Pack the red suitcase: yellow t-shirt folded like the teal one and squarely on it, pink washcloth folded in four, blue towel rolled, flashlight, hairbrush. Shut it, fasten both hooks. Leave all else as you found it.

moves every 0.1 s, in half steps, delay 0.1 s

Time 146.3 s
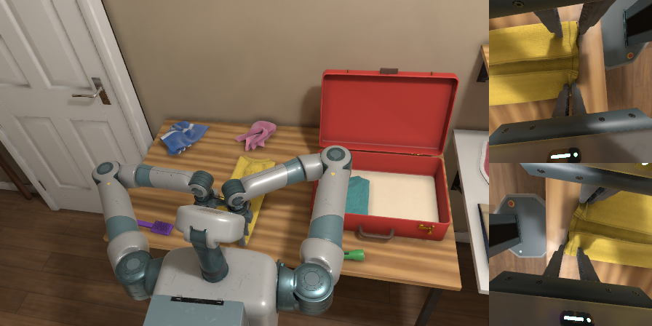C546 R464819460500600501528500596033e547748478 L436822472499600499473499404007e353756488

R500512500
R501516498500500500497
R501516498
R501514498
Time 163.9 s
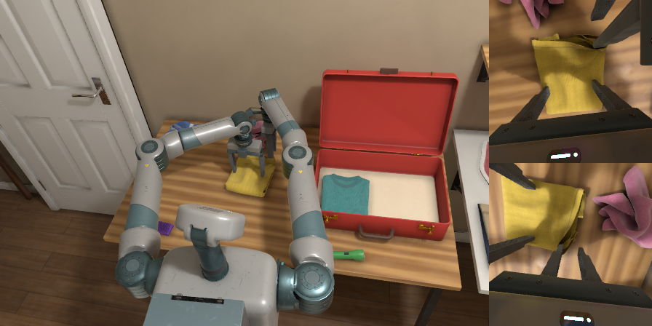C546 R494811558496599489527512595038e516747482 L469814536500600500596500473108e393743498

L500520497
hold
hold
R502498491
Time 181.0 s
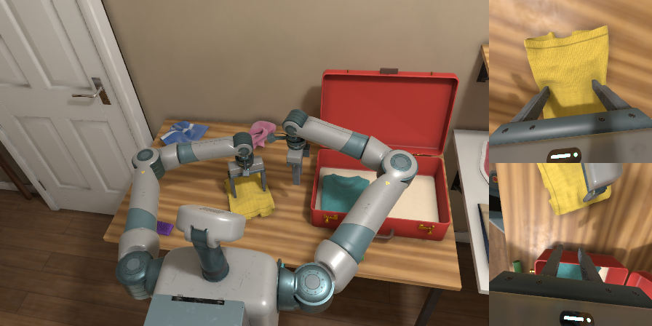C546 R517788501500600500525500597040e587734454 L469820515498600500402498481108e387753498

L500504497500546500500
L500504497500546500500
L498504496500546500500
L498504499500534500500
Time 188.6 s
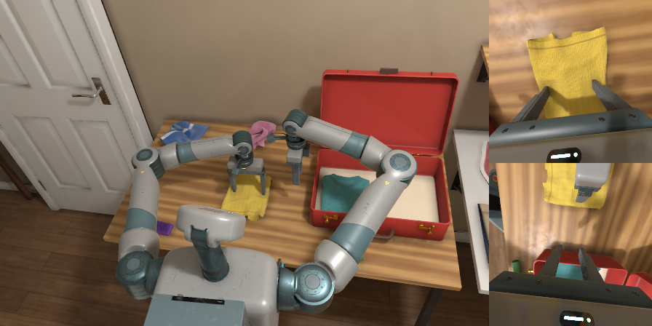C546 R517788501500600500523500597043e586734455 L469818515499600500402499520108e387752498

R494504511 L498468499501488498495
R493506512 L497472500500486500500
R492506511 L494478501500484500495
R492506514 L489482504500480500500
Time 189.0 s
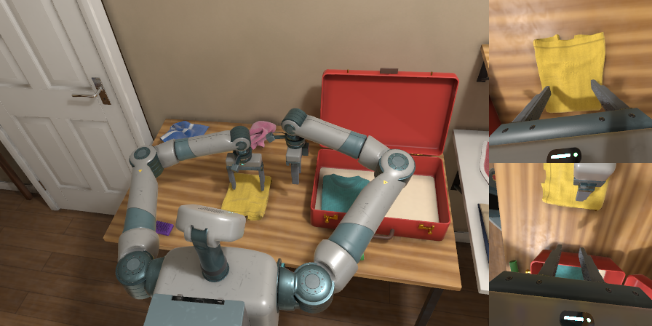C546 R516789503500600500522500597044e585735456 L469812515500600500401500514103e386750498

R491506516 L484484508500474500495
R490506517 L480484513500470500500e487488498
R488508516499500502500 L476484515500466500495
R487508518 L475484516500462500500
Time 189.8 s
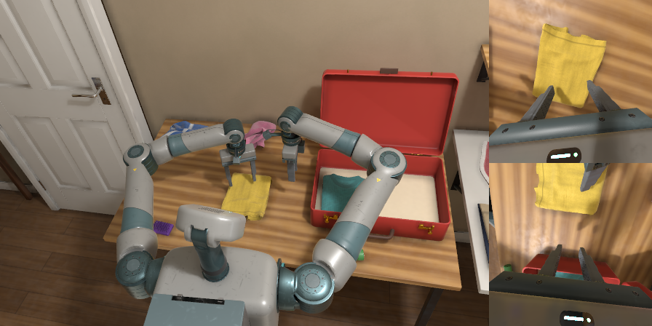C546 R513792510499600498522502597044e580737460 L463807519500600500403500477084e381746497

R481510521 L471490521500454500495
R481512521497500500500 L476492522500454500500
R480512520 L479492521500456500495
R479514521497500500500 L483494520500460500500e496496499
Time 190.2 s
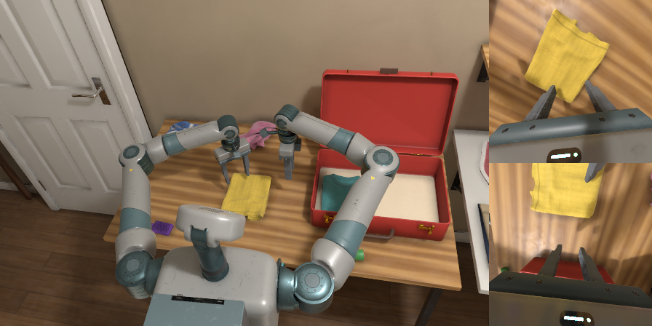C546 R510794513499600497522503597044e576738463 L458806523500600500412500453075e378746496

R479512521 L487496518500462500496e500496500
R475514523497500500500 L491498518500462500500e504494501
R470514523497500500500 L494500518499460502495
R462516527 L495500519498458503500
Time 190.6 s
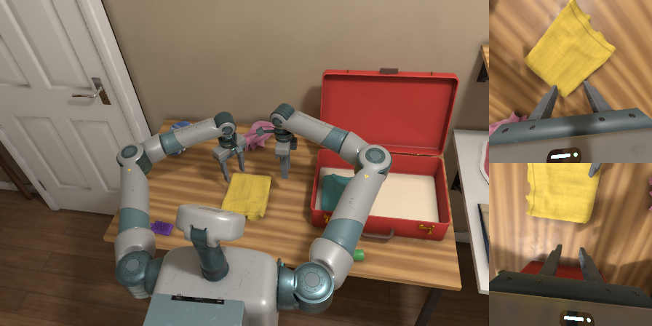C546 R506797517499600495522505597044e572739466 L456806527500600499425500434066e377745496

R455518526496500502500 L496500522495456504496
R448522529496500502500 L497502523494456505500
R445522529496500502500e436512532 L497502523492456504496
R443522529496500502500e435512529 L499504522492456504500
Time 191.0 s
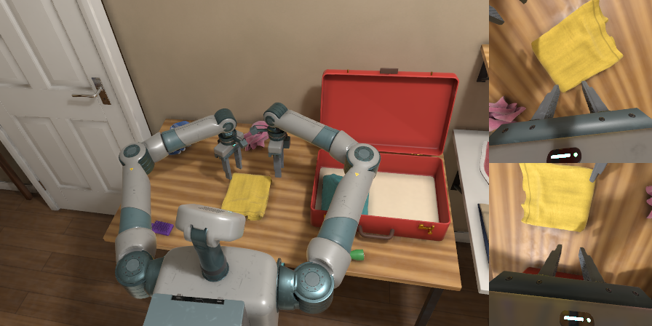C546 R500800522498600492522508597044e564741471 L455806531499600497444496417057e379745496

R447522527e437510527 L500504520492458504496
R449524524497500500500 L498506519494462505500
R457524520497500500500 L499506514494468505495
R466524515 L500508510495476504500
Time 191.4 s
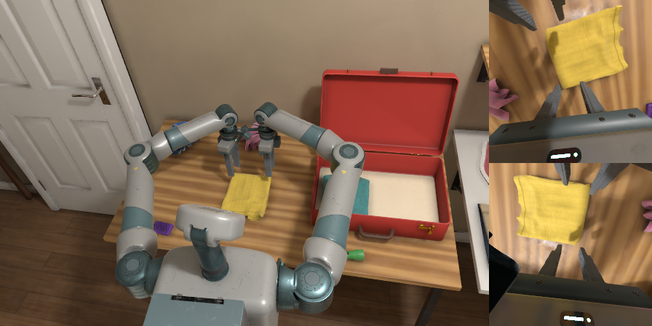C546 R491804527498599490522511597044e554743475 L455807535498600491466491406049e384745497

R476524509 L500508507496484502500
R486522505 L500510503
R493522502 L500512500500496500500
R497522500 L501518498
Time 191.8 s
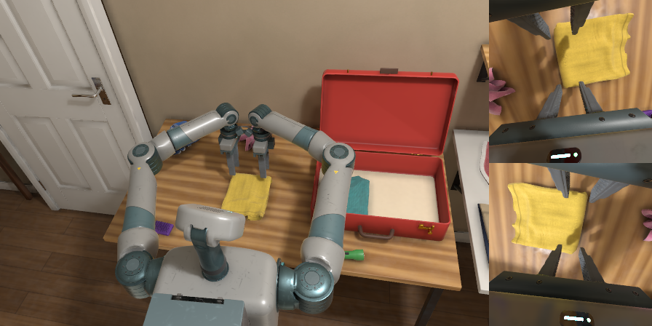C546 R486808529498599488522512597044e548745477 L455808536497599488477488404044e386746497

R498522496 L500520497
R498522496 L501524496
R499520494 L501524496500500500500
R501514496 L501518496
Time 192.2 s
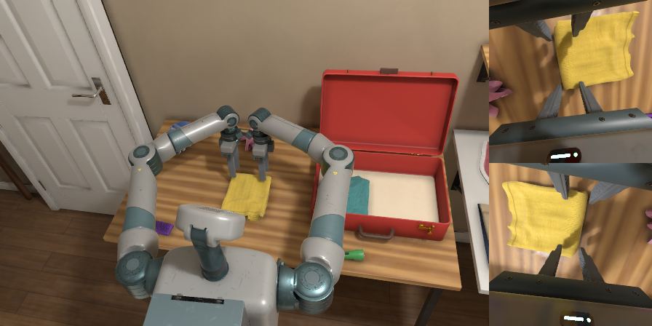C546 R485812530497599489522512597044e548748478 L455812536498599488478488403044e386748497

hold
hold
hold
L500498497
hold
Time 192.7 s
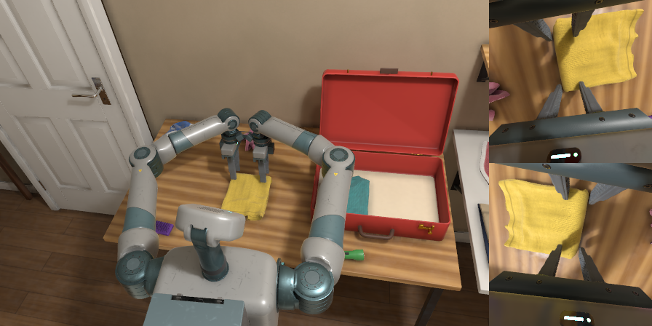C546 R485814529497599489522512597044e548749477 L455814536497599488478488403044e386750498

hold
R501498498
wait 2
R501502498 L501502498
R501512498 L501512498
R503520500 L503522500
R504526501 L503526500
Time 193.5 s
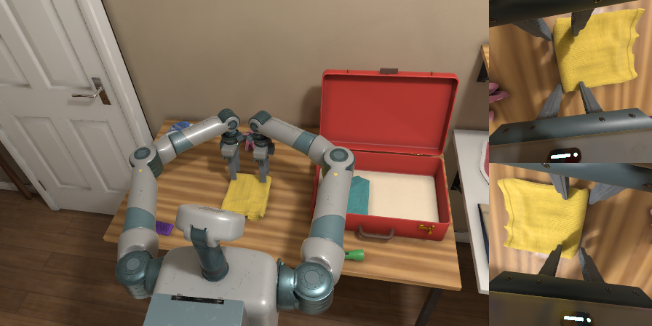C546 R486815529497599489522512597044e548749477 L455816536497599488478488403044e386750498

R504526501 L504526501
R503524500 L503526500
R501522498 L502526497
R500518497 L500526497
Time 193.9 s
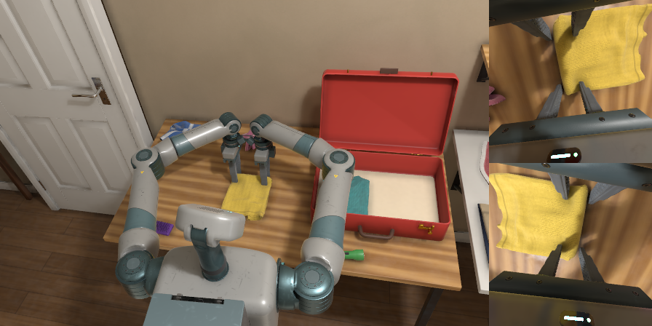C546 R486820530497599489522512597044e549752477 L456820536497599488478488403044e386753498

R500512497 L500522497
L500516497
R500504500 L500510497
L500506497
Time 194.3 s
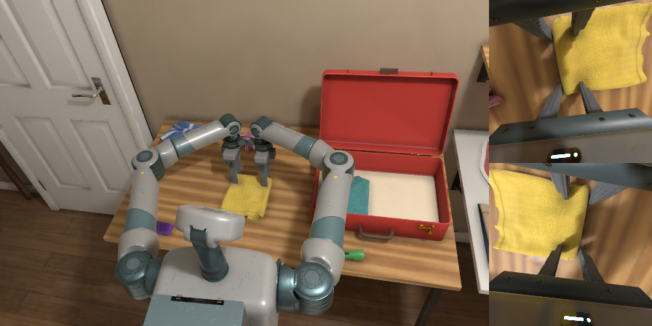C546 R486821530497599489522511597044e549754477 L456822536498599488478487403044e386754498

hold
R501504498500500500500 L500506497
L500504497
hold
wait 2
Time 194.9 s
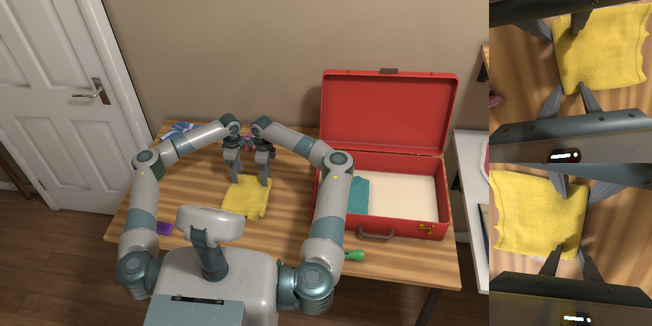C546 R486821530497599488522512597044e548754478 L456821536498599488477487403044e387754498

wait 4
R500504497500500500494 L500504497502500501494
hold
R499504494501500498493 L500504497502500501493
R499504494 L499506494
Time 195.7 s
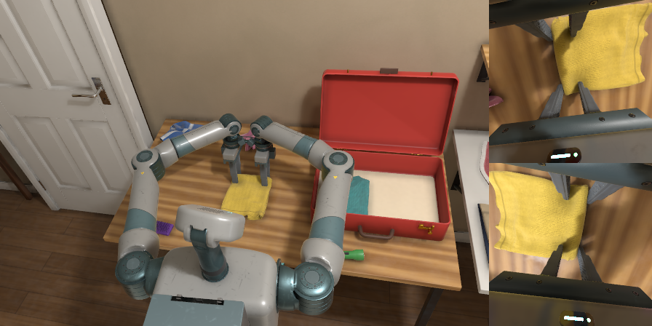C546 R486821530497599488522513597038e548754478 L456821536497599488477487403038e387754498

R500504493503500500494 L499506494500500500493
R500504493 L498504493
R500504493500500500493 L499504494500500500493
R499504492 L498504493
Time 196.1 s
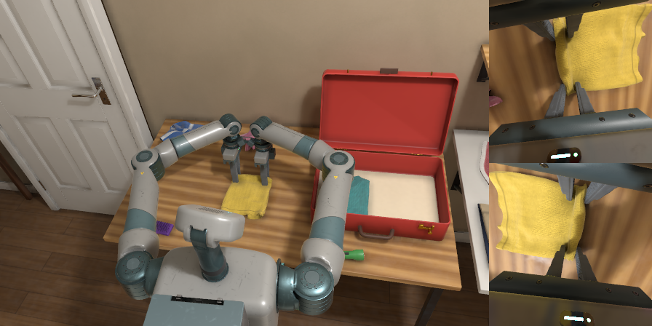C546 R486821529497599489522512597026e549754477 L456821535497599487477487403026e386754498

R499504492500500500493 L498504493503500500493
R499504492 L498504493
R499506492500500500494 L498506493502500501494
R499504492 L496504492
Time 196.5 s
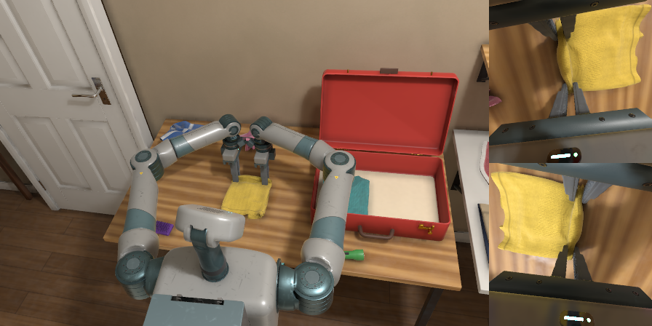C546 R486821528497599488522512597014e550754477 L456821535498599488477488403014e385754498

R499504492500500500495 L496504492499500502495
R500504490500500500495 L496504492500500500495
L496504492
R500504493 L498504493
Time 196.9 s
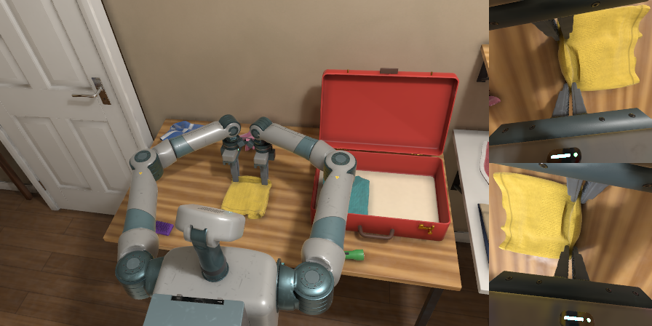C546 R485821527497599489522512597008e550754477 L456821534497599488477488403008e385754498

hold
hold
L498506496
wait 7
R501502496 L498504496
R501492496501498498500 L498494496502500501500
R500480493502498497500 L498480493
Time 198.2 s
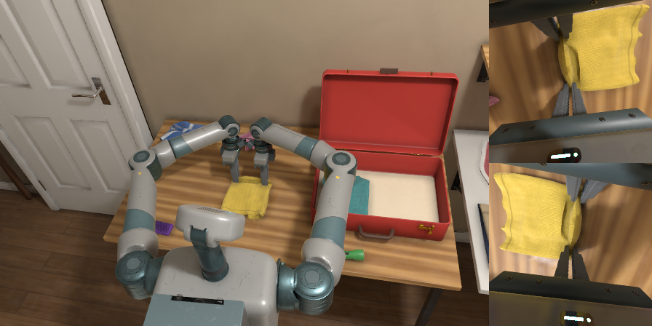C546 R485821527497599489522512597008e550754477 L455821533498599488477488403008e384754497

R500468490505498496500 L499468492506498499500
R498458486508500496500 L500458487508498499500
R499452484510500497500 L498454486508498499500
R498448483510500497500 L498450483508500499500
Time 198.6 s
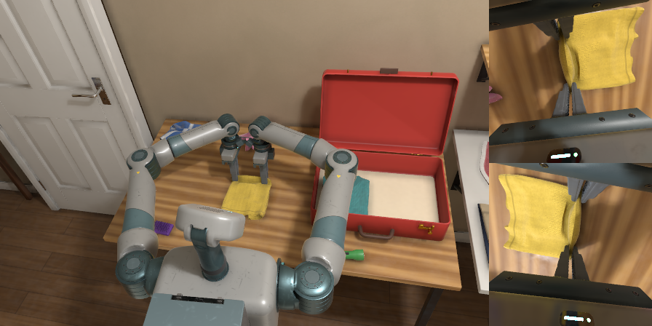C546 R485817526498600491521509597008e551751477 L455817532498600491478490403007e382752497

R497446480510500497500 L496446482511500498500
R495444476511500496500 L497442478511500498500
R493438472512500497500 L496438472514500498500
R493436467515500496500e514456491 L494436468515500496500e470462490
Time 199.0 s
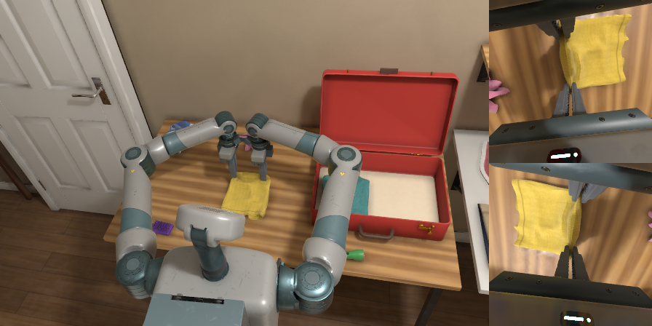C546 R485808523500600497522503598008e554746475 L455808530499600497478497402007e379747496

R492432464515500496500e513454490 L492432464516500495500
R493430462518500496500e511448488 L492430464516500495500
R493426467518500496500 L493426467517500498500
R495424471518500496500 L495422471517500498500
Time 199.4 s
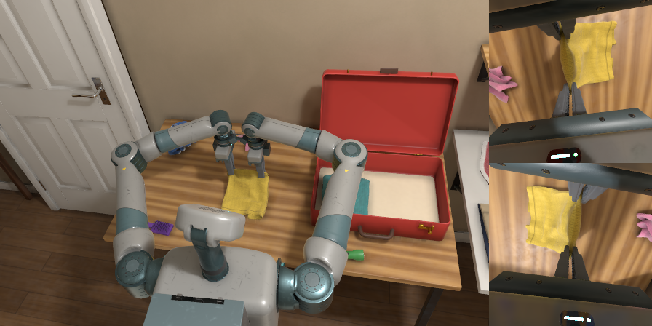C546 R483798518502600506522494597008e556738474 L454798525501600506479506402007e373741494

R497420478515498496500 L498420476517500498500
R499416482515498496500 L500414480515500496500
R502410484515498496500 L503410482515500496500
R505406486518498496500 L505406484515498496500
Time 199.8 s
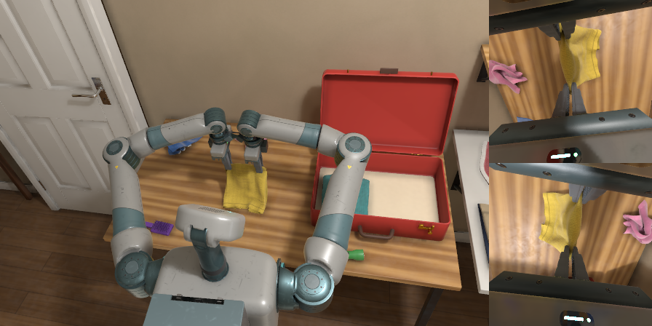C546 R483785514504599516521484596008e558729471 L453785521503599516479516404007e370733492

R508406489517498498500 L508406486515498496500e501444486
R509408492515498496500 L508408489515498496500
R512414494512500497500e504446478 L513414492514498498500
R517416498512500497500 L518418496514500498500
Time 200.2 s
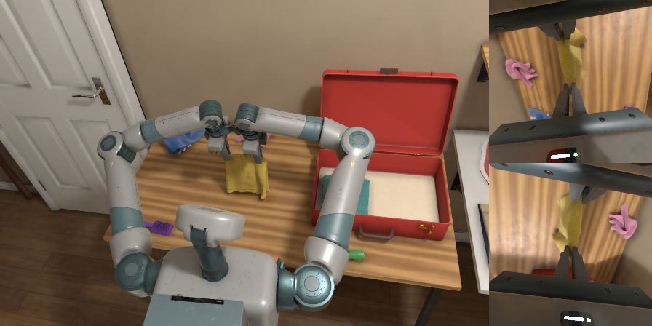C546 R484770512506597525519475595008e559720468 L454769518505597524480525405007e369724490

R524420501512500497500e512446471 L527420501511500498500
R533422503511500498500e519440462 L535422504511500498500
R542424504510500497500e523444460 L541426506510500497500
R547426508510500497500e528456463 L547428508510500497500
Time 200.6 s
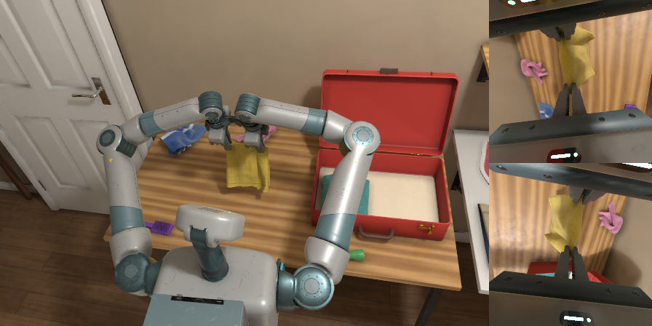C546 R487756512507595531519468593008e560710463 L458756519506595531481531407007e373716488

R553430510508500499500e529472469 L554430511510500497500
R553436513508500499500e528480473 L555436514508500499500
R540454510 L542456511
R522476504 L522476504
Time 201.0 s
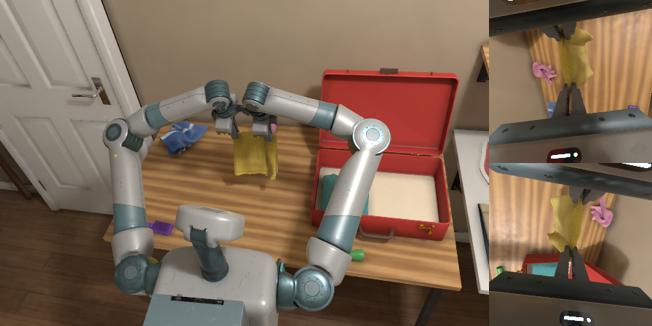C546 R495745514508593535519464591008e565704457 L466745520507593535481536409007e382709487

hold
hold
hold
hold
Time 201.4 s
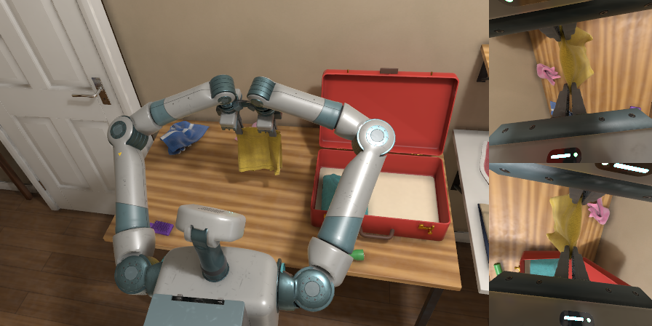C546 R498742515508593537518463591008e566703456 L469742521507593536481537409007e385707487

hold
hold
L498498499
hold
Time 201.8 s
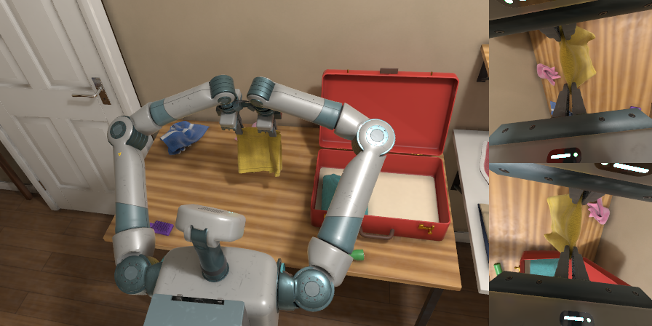C546 R498742515508593537518463591008e566703456 L469742521507593536481537409007e385707487

hold
hold
hold
hold
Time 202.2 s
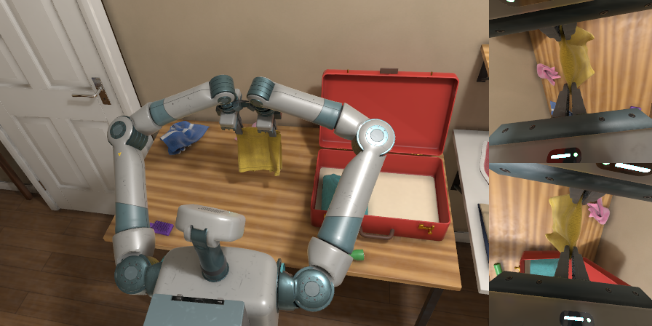C546 R498742515508593537518463591008e566703456 L469742521507593536481537409007e385707487

hold
hold
hold
hold
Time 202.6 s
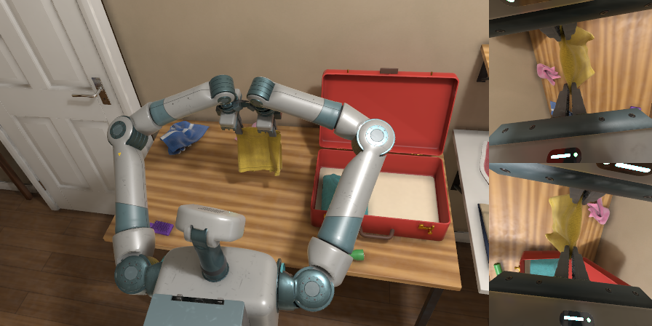C546 R498742515508593537518463591008e566703456 L469742521507593536481537409007e385707487

hold
hold
hold
hold
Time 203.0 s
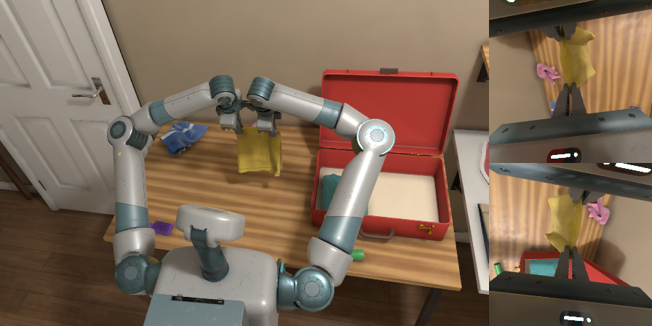C546 R498742515508593537518463591008e566703456 L469742521507593536481537409007e385707487

hold
hold
hold
hold
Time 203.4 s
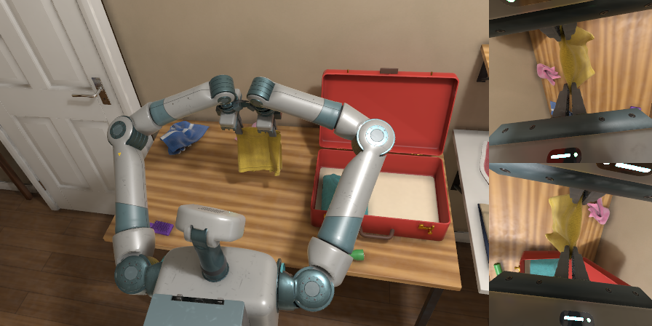C546 R498742515508593537518463591008e566703456 L469742521507593536481537409007e385707487

hold
hold
B500498500
B501491500
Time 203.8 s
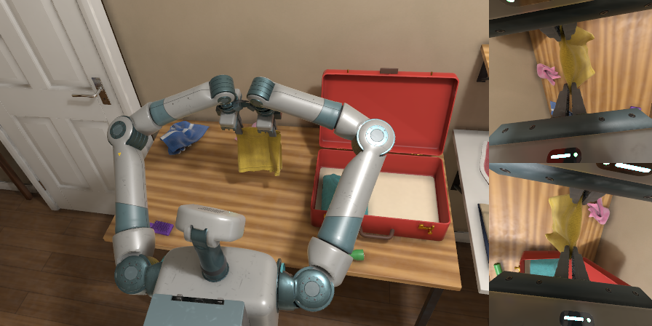C546 R498742515508593537518463591008e566703456 L469742521507593536481537409007e385707487

B502479500
B503465500
B503454499
B504445499
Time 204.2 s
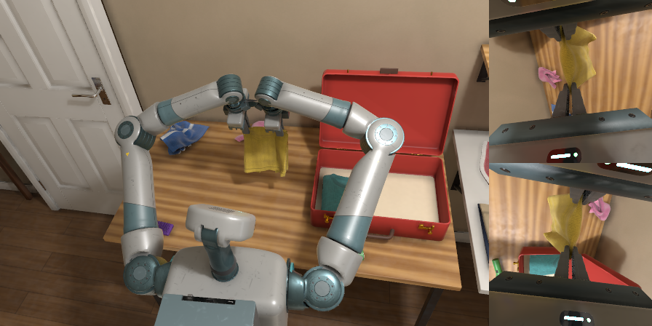C546 R507742514509593537518462591008e574703455 L478742521508593536481537409007e392707487

B504438499
B505433500
B505432500
B505434499
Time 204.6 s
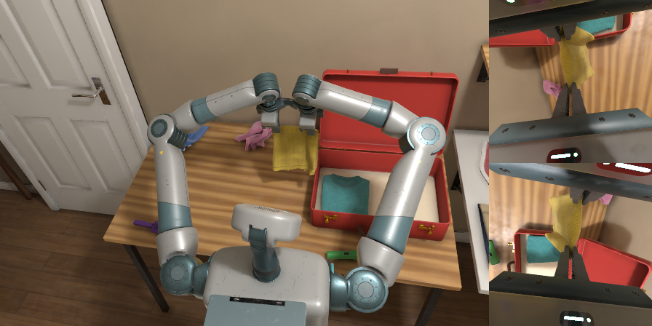C546 R534742513508593537518463591008e599703453 L505742519507593536481537409007e417707485

B504438499
B504445499
B503454499
B503464499
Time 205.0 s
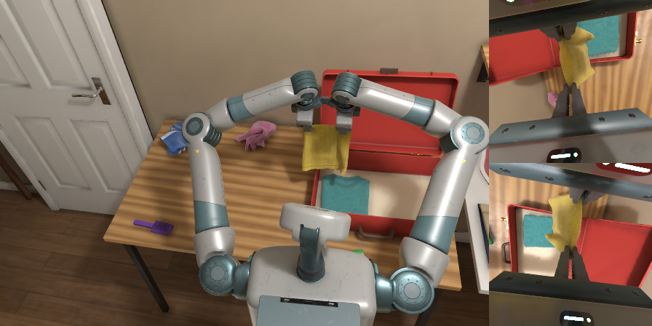C546 R560742511508593537519463591008e625703452 L531742517507593536481537409007e443707483

B502476500
B501489500
hold
R494496498
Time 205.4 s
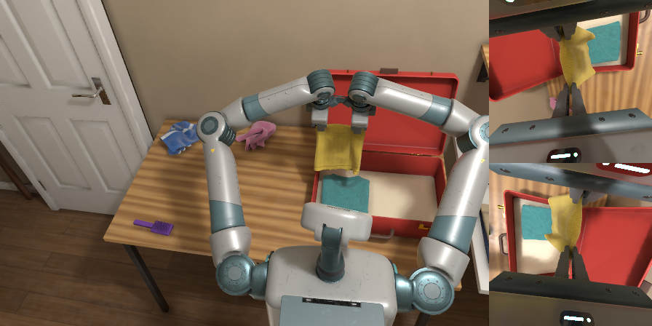C546 R569742510508593537519463591008e636703451 L540742517507593536481537409007e454707483

hold
hold
hold
hold
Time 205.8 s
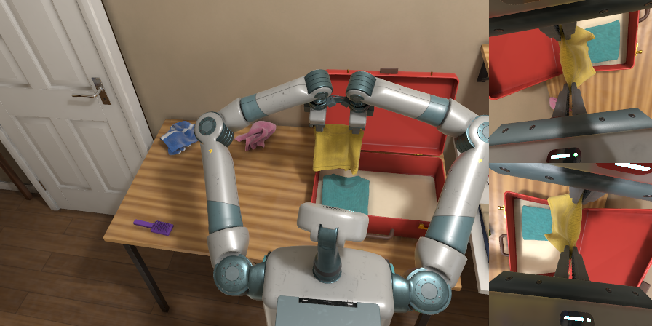C546 R568742510508593537519463591008e635703451 L539742517507593536481537409007e454707483

hold
hold
hold
hold
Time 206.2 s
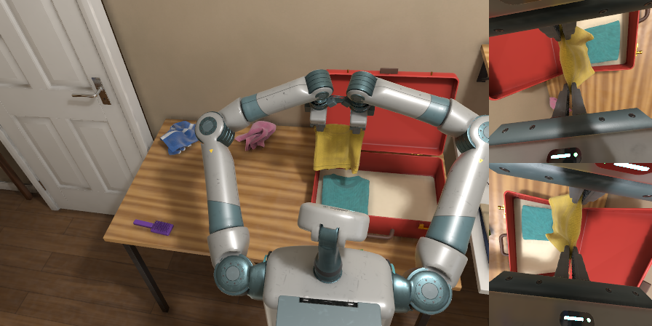C546 R568742510508593537519463591008e636703451 L539742517507593536481537409007e454707483

hold
hold
hold
hold
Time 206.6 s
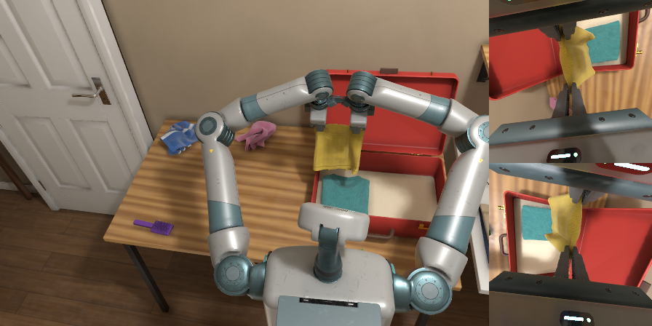C546 R568742510508593537519463591008e636703451 L539742517507593536481537409007e454707483

hold
hold
hold
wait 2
R524502518500500500500 L522502517500500500500
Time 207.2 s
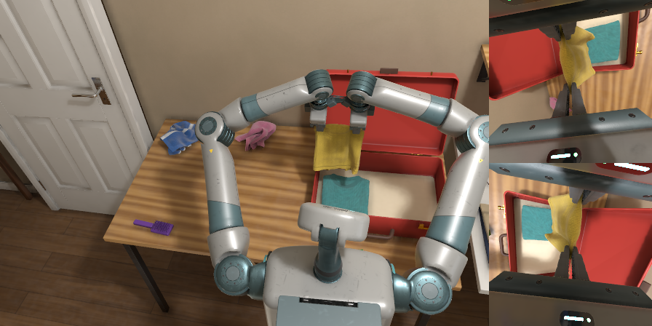C546 R568742510508593537519463591008e636703451 L539742517507593536481537409007e454707483

R548508536499500502500 L545506534
R564516551496498502500 L562514547497498500500
R566522552 L563520550
R552524547 L549524545497498500500
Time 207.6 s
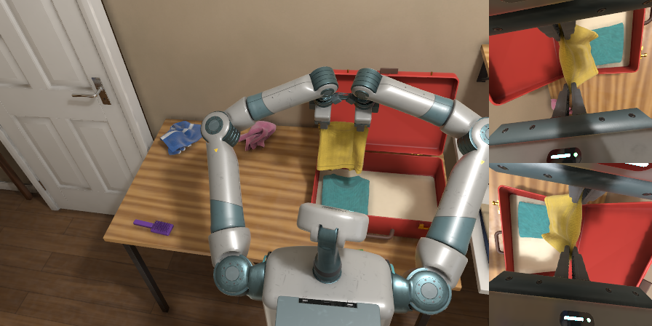C546 R574743515508593535519464591008e638706451 L544743521507593535481536409007e461708484

R535526539499500502500 L534528538
R521534536497500500500 L520536533498500499500
R512542534497500500500 L511544531498500499500
R507554530497500500500 L507554530497500500500
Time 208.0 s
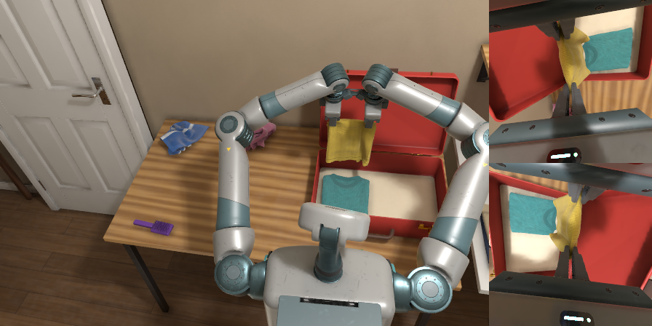C546 R581748522506594533519466592008e641711452 L551748529506594533481534408007e469711486

R503562525497500500500e498532516 L504560528497500500500
R503562520497500500500 L501560521497500500500e505536514
R502558517 L501558516e502532511
R500548513 L500548513
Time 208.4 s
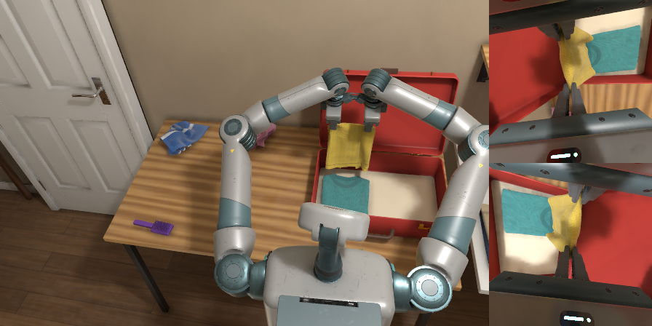C546 R582758528506595531519468593008e641716454 L553758534506595531481532407007e471717488

R500542510 L501542508
R500534507 L500536507500500500500
R501530506 L499530504
R500526503 L498526503
